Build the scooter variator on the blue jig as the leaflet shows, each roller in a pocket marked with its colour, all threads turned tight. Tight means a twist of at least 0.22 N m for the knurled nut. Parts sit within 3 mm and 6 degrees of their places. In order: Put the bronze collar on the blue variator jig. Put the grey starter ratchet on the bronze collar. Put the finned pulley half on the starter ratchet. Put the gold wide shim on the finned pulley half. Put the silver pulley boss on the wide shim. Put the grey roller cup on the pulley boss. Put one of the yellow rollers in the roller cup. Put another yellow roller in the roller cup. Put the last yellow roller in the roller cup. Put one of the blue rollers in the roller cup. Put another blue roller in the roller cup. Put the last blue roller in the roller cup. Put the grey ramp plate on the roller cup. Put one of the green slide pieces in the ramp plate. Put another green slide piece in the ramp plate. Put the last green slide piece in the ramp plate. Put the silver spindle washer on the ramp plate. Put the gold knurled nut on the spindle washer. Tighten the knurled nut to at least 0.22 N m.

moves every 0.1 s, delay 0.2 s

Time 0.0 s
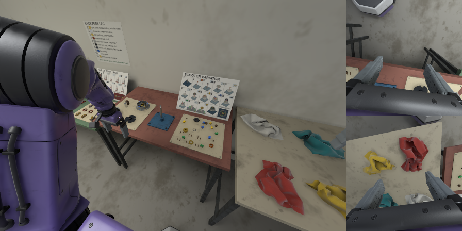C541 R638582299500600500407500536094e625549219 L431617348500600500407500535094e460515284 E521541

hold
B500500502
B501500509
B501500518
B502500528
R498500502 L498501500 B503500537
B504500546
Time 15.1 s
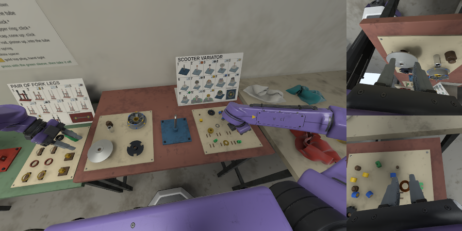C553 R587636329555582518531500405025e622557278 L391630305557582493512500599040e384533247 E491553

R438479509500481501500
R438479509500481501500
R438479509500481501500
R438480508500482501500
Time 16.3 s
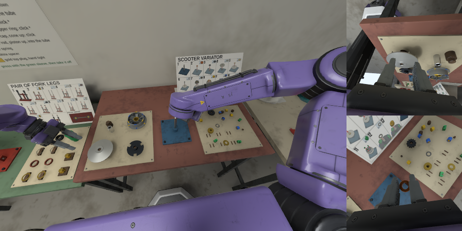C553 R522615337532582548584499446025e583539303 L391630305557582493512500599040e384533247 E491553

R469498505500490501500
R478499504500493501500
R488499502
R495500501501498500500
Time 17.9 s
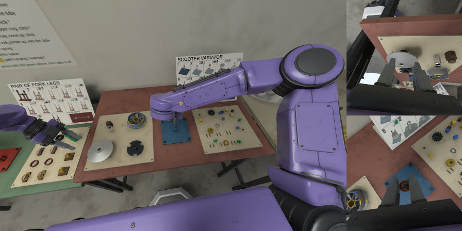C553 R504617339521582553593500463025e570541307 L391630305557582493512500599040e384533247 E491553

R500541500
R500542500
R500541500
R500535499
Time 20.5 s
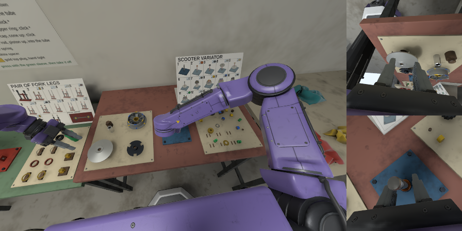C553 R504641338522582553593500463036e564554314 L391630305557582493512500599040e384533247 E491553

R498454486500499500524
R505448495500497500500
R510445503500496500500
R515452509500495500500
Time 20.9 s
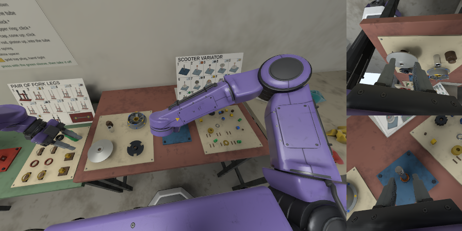C553 R502628333521582553593500464054e565547311 L392630305557582493512500599040e384533247 E491553

R517465511500494500500
R524482516500492500500
R534495523500488500500
R544508529500486500500
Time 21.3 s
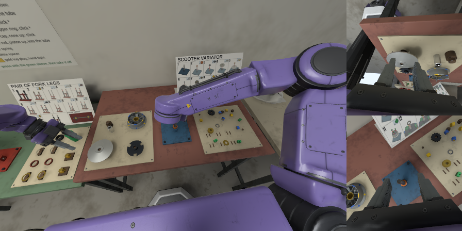C553 R507613336517582555595500470060e575539306 L391630305557582493512500599040e384533247 E491553

R548518531500484500500
R547526531500484500500
R546530530500484500500
R545531529500485500500
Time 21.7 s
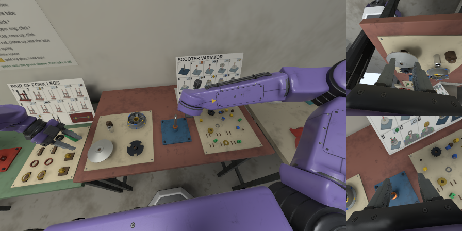C553 R521616346507582557599500487060e593543300 L391629305557582493512500599040e383533247 E491553

R545531529501485500500
R545531529501484500500
R545531529501484500500
R544529528500485500500
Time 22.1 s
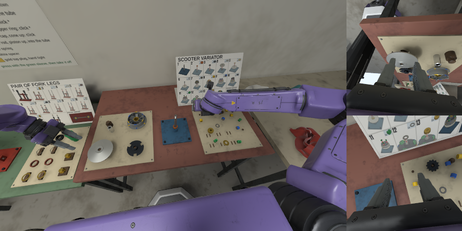C553 R537626356496582557600500506060e611554292 L391630305557582493512500599040e384533247 E491553

R540526526500487500500
R534522522501489500500
R528519517501491500500
R521513513501493500500
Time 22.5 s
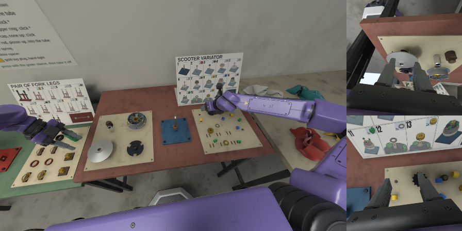C553 R552636366486582555597500524060e619563284 L391629305557582493512500599040e383533247 E491553

R514509509500495500500
R508505505
hold
hold
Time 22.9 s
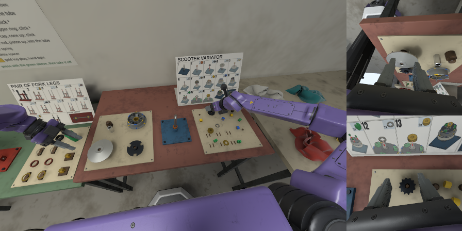C553 R559641370481582555595500532060e622566282 L391629305557582493512500599040e383533247 E491553

hold
R500500500500502500500
R500502500500505500500
R500505500500510500500
R501508499500514500500
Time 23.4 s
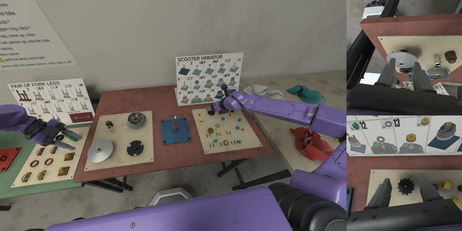C553 R560642371482582555595500531060e622567282 L391630305557582493512500599040e384533247 E491553

R501510499500517500500
R502512499500516500500
R501514499500512500500
R501516499
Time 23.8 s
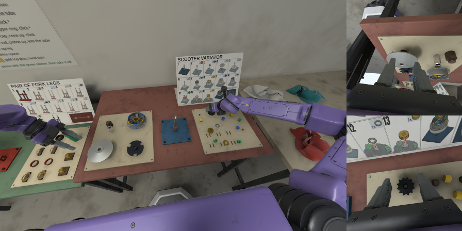C553 R560644370491582557599500515060e620566284 L391630305557582493512500599040e384533247 E491553

R500512500
R500508500
hold
hold
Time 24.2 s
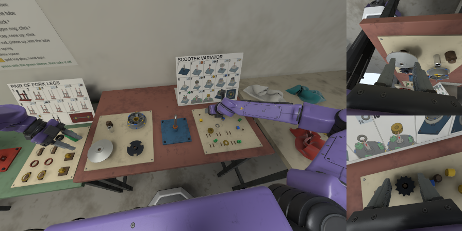C553 R560649370496582557600500507060e618567287 L391630305557582493512500599040e384533247 E491553

hold
R501500500500500500460
R501500500500500500460
R500500500500500500460
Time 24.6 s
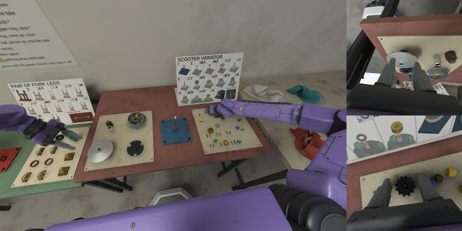C553 R560650370496582557600500507055e618567288 L391630305557582493512500599040e384533247 E491553

R500500500500500500490
R500500500500500500490
R500500500500500500490
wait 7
R500492500
R499482499
R494470496
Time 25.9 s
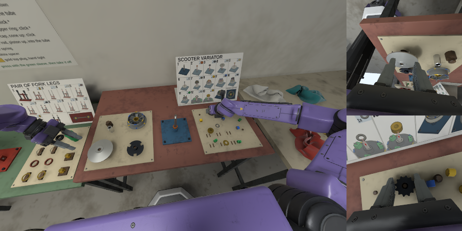C553 R560650370496582557600500507044e618567288 L391630305557582493512500599040e384533247 E491553

R486462492
R472462485
R461465480
R453469476
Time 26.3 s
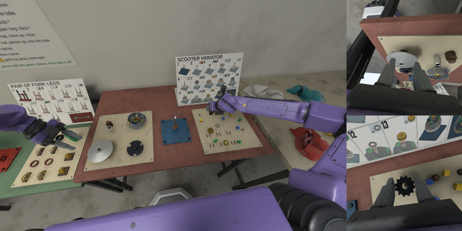C553 R557640369495582557600501507044e619565286 L391629305557582493512500599040e383533247 E491553

R451470475
R450471474
R450471473
R450471473
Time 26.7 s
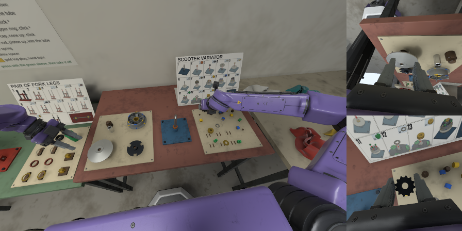C553 R542628360496582558600500507044e615558289 L391630305557582493512500599040e384533247 E491553

R451471474
R451471474
R451473474
R450479473
